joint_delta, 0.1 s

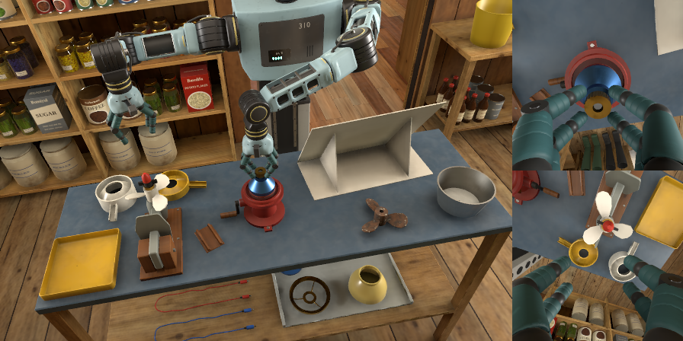R joints 123 101 -100 112 -87 113 -100, 335 -482 1157, 0 0 -100, 39 -92 0, 60, tips 18 -38 131, 19 38 131, -19 40 131, -19 -40 131. L joints 97 -18 -108 64 -75 75 157, 403 -162 1007, -1 0 -100, 20 98 0, 24, tips 19 20 131, 19 -20 131, -19 -20 131, -19 21 131. Torso joints 788. Base. Camera 1227 -234 1783, -73 5 -68, 14 99 -8

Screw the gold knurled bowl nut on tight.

R500500500500500500500501t500500500i500500500m500500500r500500500 L504500497500507498580500i500499500m500500500r500501500 B500500500
